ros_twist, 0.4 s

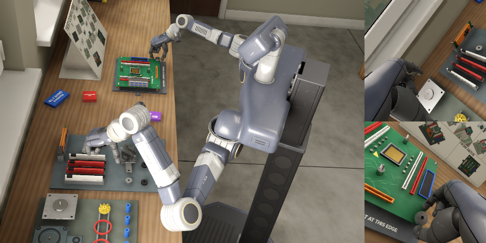R 597 -491 42, 0 0 -100, 94 33 0, 18, tips 15 23 125, 15 70 126, 6 44 74, -10 40 66, -22 39 60. L 431 395 251, 1 1 -100, -100 0 -1, 72, tips 15 13 123, 15 -106 123, 6 -43 74, -10 -40 66, -21 -39 59. Base. Camera -51 1276 1293, 19 -73 -66, -93 -35 11

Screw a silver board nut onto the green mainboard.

right_twist: {linear: {x: 0.000, y: 0.002, z: 0.000}, angular: {x: 0.00, y: 0.00, z: 0.00}}
right_gripper: {position: 0.009}
right_thumb: {thumb_x: 0.000, thumb_y: 0.014, thumb_z: 0.000}
right_index: {index_x: 0.000, index_y: -0.014, index_z: 0.000}
right_middle: {middle_x: 0.000, middle_y: 0.000, middle_z: 0.000}
right_ring: {ring_x: 0.000, ring_y: 0.000, ring_z: 0.000}
right_little: {little_x: 0.000, little_y: 0.000, little_z: 0.000}
left_twist: {linear: {x: 0.000, y: 0.000, z: 0.000}, angular: {x: 0.00, y: 0.00, z: 0.00}}
left_gripper: {position: 0.072}
left_thumb: {thumb_x: 0.000, thumb_y: 0.000, thumb_z: 0.000}
left_index: {index_x: 0.000, index_y: 0.000, index_z: 0.000}
left_middle: {middle_x: 0.000, middle_y: 0.000, middle_z: 0.000}
left_ring: {ring_x: 0.000, ring_y: 0.000, ring_z: 0.000}
left_little: {little_x: 0.000, little_y: 0.000, little_z: 0.000}
cmd_vel: {linear: {x: 0.000, y: 0.000}, angular: {z: 0.000}}
